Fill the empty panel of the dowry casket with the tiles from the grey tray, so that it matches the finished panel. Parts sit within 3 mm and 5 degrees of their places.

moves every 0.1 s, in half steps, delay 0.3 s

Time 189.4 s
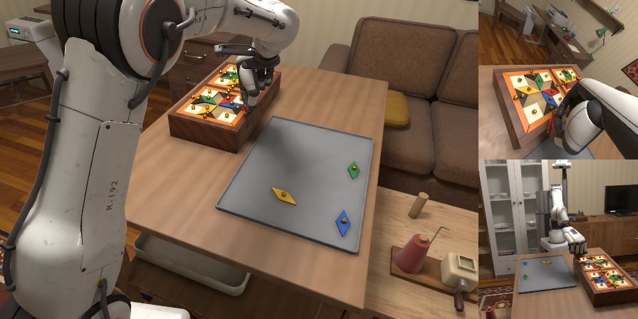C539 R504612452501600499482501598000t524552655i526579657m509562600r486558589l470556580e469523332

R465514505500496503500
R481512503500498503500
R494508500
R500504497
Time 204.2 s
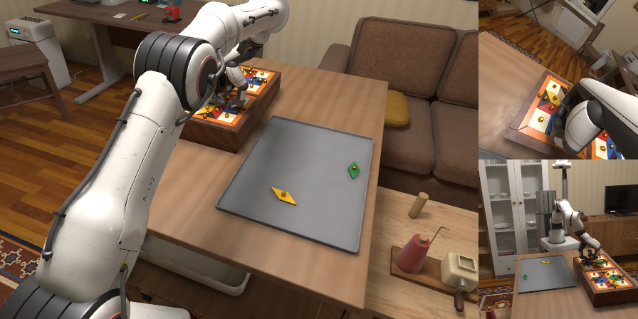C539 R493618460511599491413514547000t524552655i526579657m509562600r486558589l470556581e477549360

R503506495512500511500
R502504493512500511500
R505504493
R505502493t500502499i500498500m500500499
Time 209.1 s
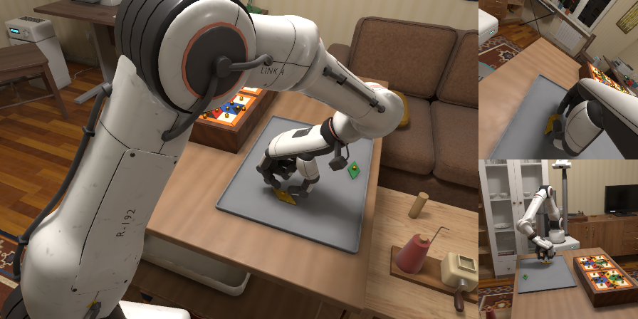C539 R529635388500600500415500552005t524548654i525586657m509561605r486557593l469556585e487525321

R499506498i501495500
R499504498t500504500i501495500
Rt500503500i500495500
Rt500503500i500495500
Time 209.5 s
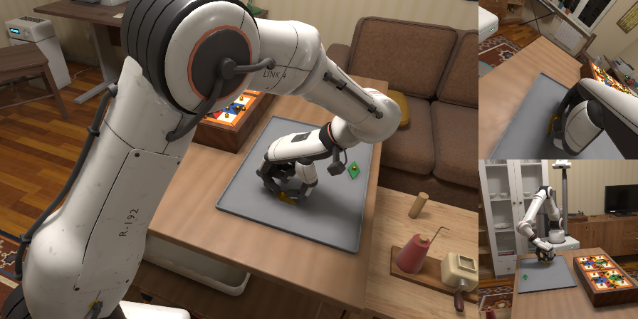C539 R529638389500600500415500552001t524550654i525584657m509561605r486557593l469556585e488526322

Rt500500499i500498498m500500499l501500499
Rm500500497r500500498l501500498
Ri500499498m500500496r500501497l501500497
Rr499501497l500500497
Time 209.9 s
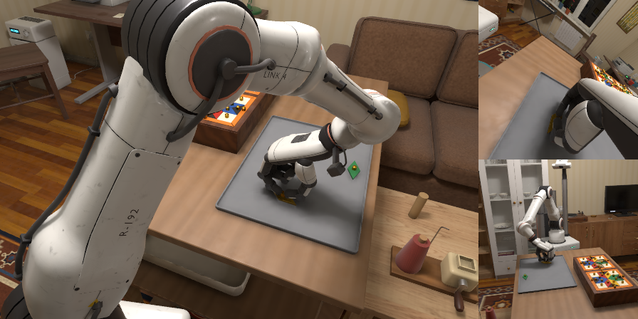C539 R529638388500600500415500552000t524553655i526580658m509561605r486557593l469556585e488526322

hold
R499494498
R498480501i500499500m500500498r500500499
R495464507
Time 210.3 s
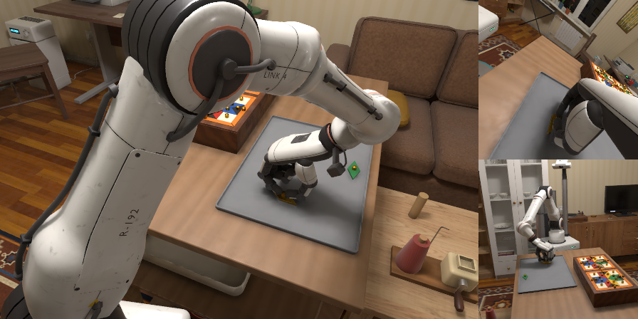C539 R529638388500600500415500552000t524552654i526579656m509562601r486558590l470556582e488526322

R490448519
R481442537500502500500
R472442560500508500500
R462450576500514500500
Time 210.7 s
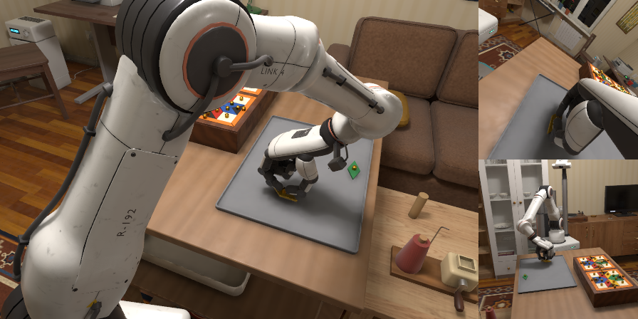C539 R529634389500600500415500553000t524552654i526579657m509562600r486558589l470556581e486525321

R459458584500518500500
R458466587500522500500
R458474587503524500500
R457476588504522499500
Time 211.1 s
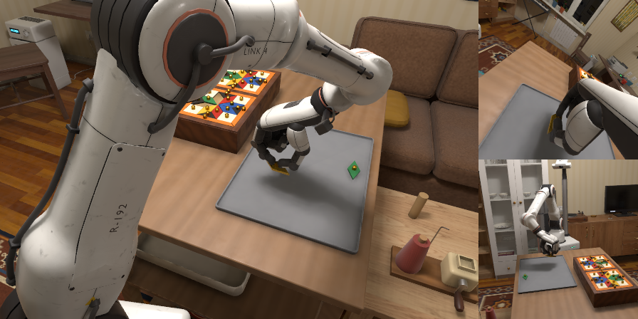C539 R523622401500600500418500557000t524552654i526579657m509562599r486558589l470556581e482523322

R455478590504522499500
R454482591503524500500
R457486591504524499500
R457486591504524499500
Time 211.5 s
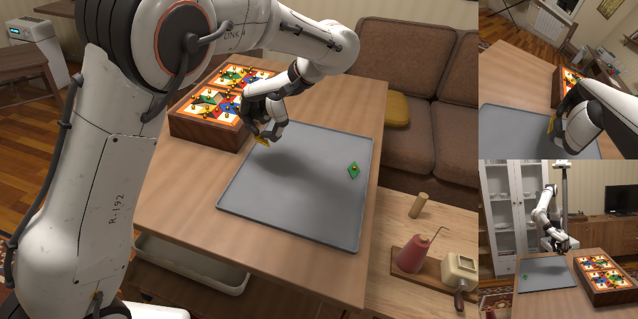C539 R514615420500600499428501570000t524552654i526579657m509562599r486558589l470556581e477523326

R457488591504524499500
R457490591504522499500
R457494591504522499500
R457496591504524499500
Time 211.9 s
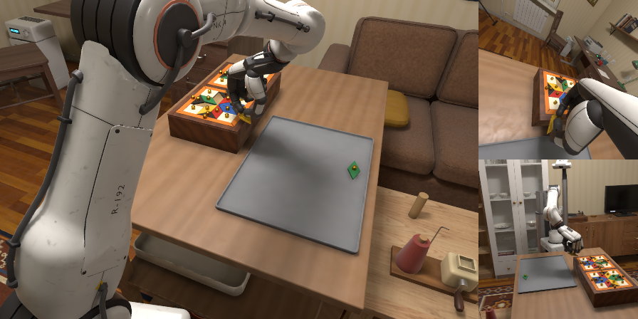C539 R504611440500600498442501581000t524552654i526579657m509562599r486558589l470556581e474525332

R457500591504524499500
R459506584504522499500
R464512572503520497500
R474518553504516499500
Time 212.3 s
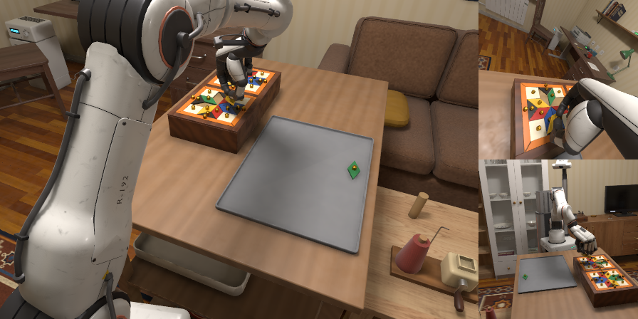C539 R494609460499600498457501590000t524552654i526579657m509562599r486558589l470556581e471529341

R484524534504512499500
R496522517504508499500
R497516505
hold
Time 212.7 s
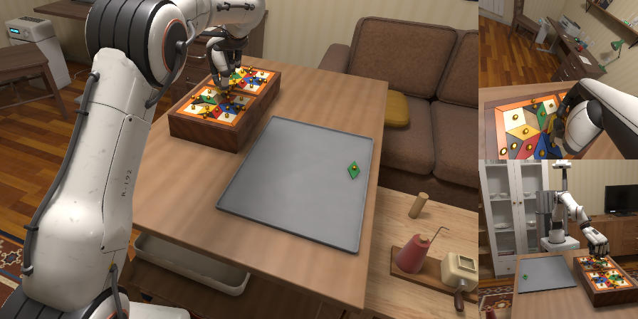C539 R486611476499600498470501595000t524552654i526579657m509562599r486558589l470556581e468535350

R500504497
hold
hold
hold
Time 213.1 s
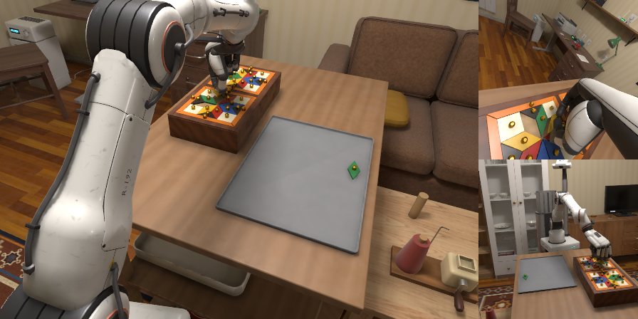C539 R485614478500600500474500596000t524552654i526579657m509562599r486558589l470556581e468536351

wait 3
R502506499502502499500
R503512497506504498500
R502516496509502498500
R502514496510500499500
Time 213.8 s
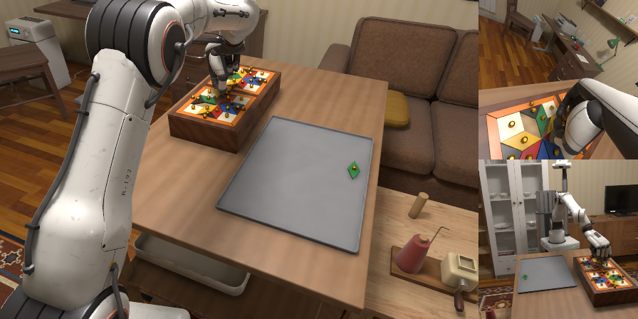C539 R485614478500600500474500596000t524552654i526579657m509562599r486558589l470556581e468536351

R500510497507500499500
R500508497
R499506493
R499504490
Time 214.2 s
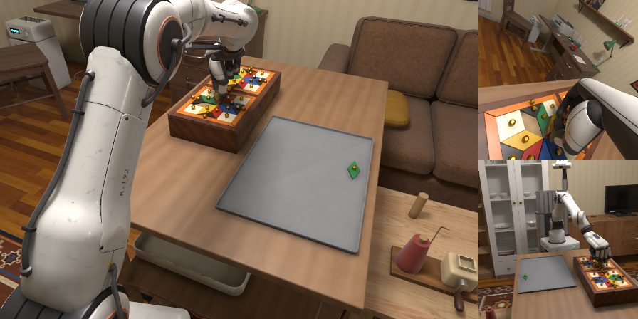C539 R485617479501600505475495597000t524552654i526579657m509562599r486558589l470556581e467534349

hold
R499502496
R499504496493500501500
R499506498487500500500
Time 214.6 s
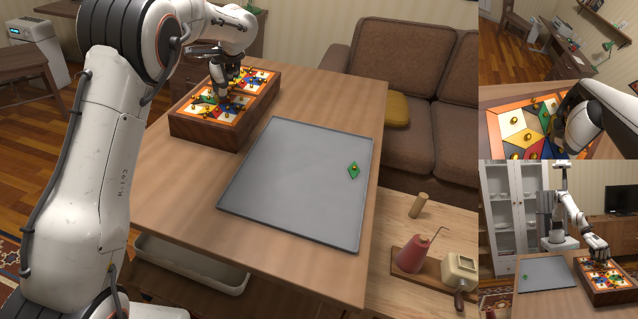C539 R485618478501600507475494597000t524552654i526579657m509562599r486558589l470556581e467533348

R500506503484500500500
R501508504484500500500
R501504504490500501500
R500502503
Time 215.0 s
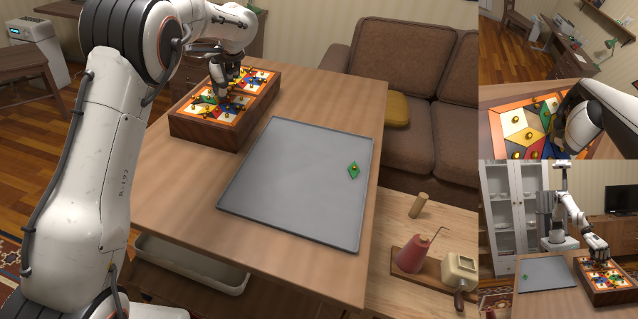C539 R485619477501600502475498597000t524552654i526579657m509562599r486558589l470556581e467534349

hold
R500500500t500499500i500501500
Rt500498500i500502500
Rt500497500i500503500
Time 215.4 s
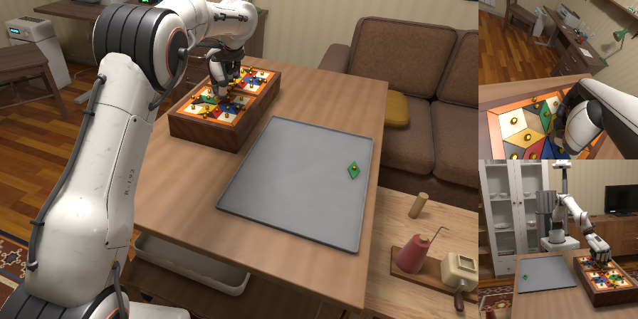C539 R485620478501600494475506597000t524552654i526579657m509562599r486558589l470556581e468539354

Rt500496500i499506500m500500503r500500502l500500502
Rt500498500r500500503
Rm500500503r500500503l500500502
Rm500500503r500500502l501500502
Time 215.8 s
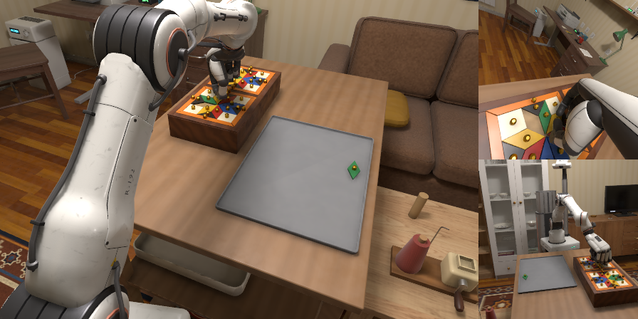C539 R485620478501600494475506597000t524550654i526581657m509562599r486558589l470556581e468539354

hold
hold
Rm500501501r500500501
hold
R500498497
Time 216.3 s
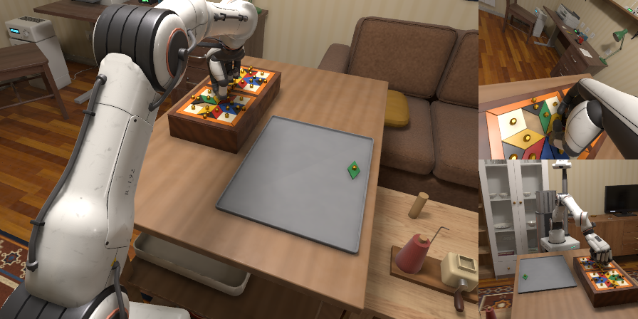C539 R485620478501600494475506597005t524548654i525586657m509562605r486558594l470556584e468539354

R502488496
R506476495
R521466485
R538464471
R562472456502502499500
R576488444
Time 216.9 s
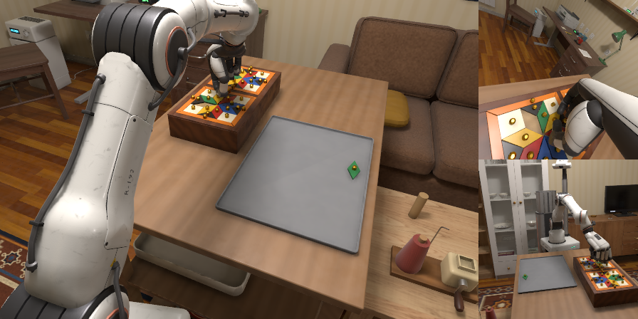C539 R486616478501600495475506597005t524548654i525586657m509562605r486558594l470556584e468538353

R583500441
R582506442501502502500
R580512440
R582512439
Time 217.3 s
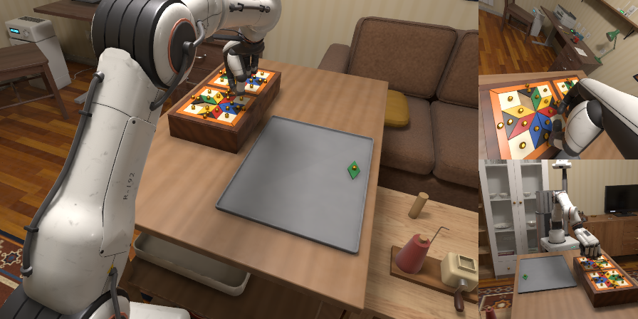C539 R501611468501600496476505597005t524548654i525586657m509562605r486558594l470556584e471534347

R582516442
R582518442500502500500
R580520440
R580520440500502500500
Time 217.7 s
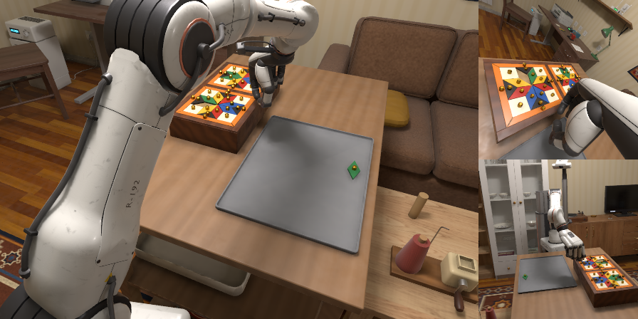C539 R519614456501600497477503597005t524548654i525586657m509562605r486558594l470556584e477531341

R582520442
R580522440500502500500
R580524440
R577524443
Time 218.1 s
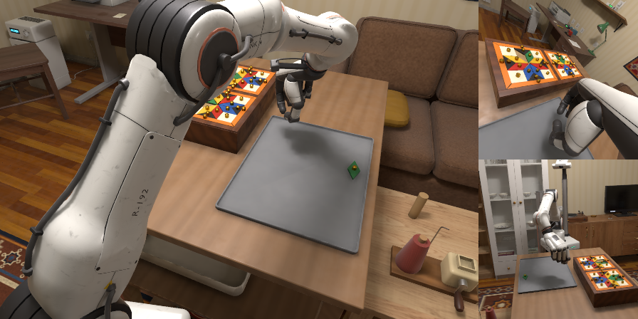C539 R537618444500600498478502598005t524548654i525586657m509562605r486558594l470556584e484532337

R580526443502500499500
R579526442502502499500
R577528443
R576528444500502500500
